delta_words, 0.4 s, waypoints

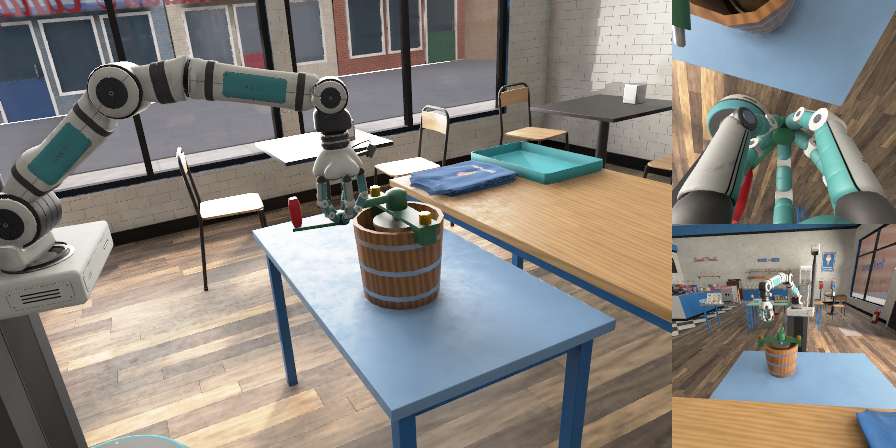R -22 373 995, 1 100 -1, -25 0 -97, 18, tips 0 -17 145, 17 -6 146, 10 14 146, -10 14 146, -17 -5 146. Base. Camera 1412, -4 37 93, 100 10 0

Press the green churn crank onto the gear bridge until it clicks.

R left 17 down 13 away 38 tipnear 1 ccw 6 tipright 27 close 15t500515490i477508485m486483486r517482484l525503484 B500500500
